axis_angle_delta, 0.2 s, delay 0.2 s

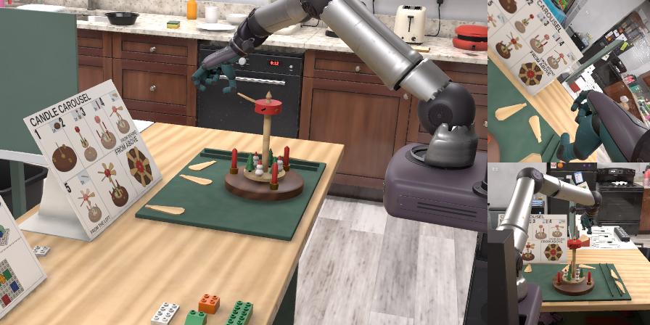R 686 -271 232, 8 -13 -99, 96 29 4, 29, tips 16 17 107, 16 77 107, 7 44 74, -10 40 66, -22 39 59. Base. Camera -16 1450 689, 31 -89 -33, -94 -35 4

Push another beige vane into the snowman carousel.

position: 3.6 0.0 -9.1; rotation: -0.32 0.23 -0.92 25.6; gripper: 2.9; thumb: 0.0 0.0 0.0; middle: 0.0 0.0 -0.1; ring: 0.0 0.0 0.0; little: 0.0 0.0 -0.1
base: 0.0 0.0 0.0
